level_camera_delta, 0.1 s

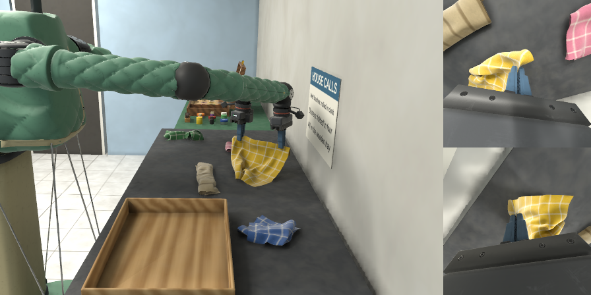R 250 453 1531, 5 100 -3, -53 0 -85, 2. L 88 454 1635, -5 100 4, 57 0 82, 3. Base. Camera 1431, 1 29 96, 100 -2 0

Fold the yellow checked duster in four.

R500470481502511502498 L509470496499509497503 B500500500
